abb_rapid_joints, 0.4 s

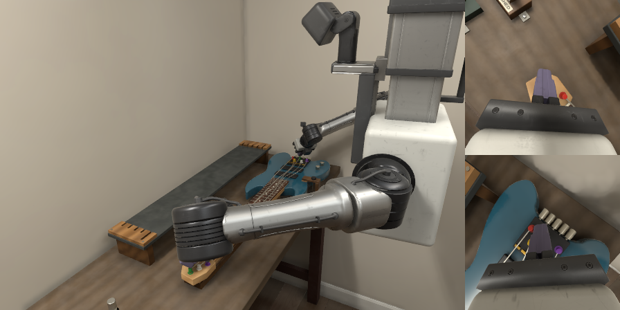R joints 92 91 -117 112 33 -62 -86, 421 -610 975, 44 -51 -74, -76 -65 1, 0. L joints 95 45 -123 120 40 -85 -54, 508 282 975, 52 41 -75, 62 -78 0, 0. Torso joints 550. Base. Camera 41 924 1619, 40 -83 -39, -91 -42 -4
T_ROB_R: MoveAbsJ [92.0,91.2,-117.0,112.2,33.1,-61.8,-86.4], vmax, fine, tool0;
T_ROB_R: g_MoveTo 0.0;
T_ROB_L: MoveAbsJ [95.5,45.4,-123.3,120.2,40.4,-84.8,-53.8], vmax, fine, tool0;
T_ROB_L: g_MoveTo 0.0;
Set_torso [550.4];
Set_base [0.0,0.0,0.0];

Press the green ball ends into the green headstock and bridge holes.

T_ROB_R: MoveAbsJ [90.4,90.7,-118.0,111.8,31.4,-60.6,-84.1], vmax, fine, tool0;
T_ROB_R: g_MoveTo 0.3;
T_ROB_L: MoveAbsJ [94.0,45.3,-123.8,119.9,38.9,-84.5,-52.9], vmax, fine, tool0;
T_ROB_L: g_MoveTo 0.5;
Set_base [0.0,0.2,0.0];
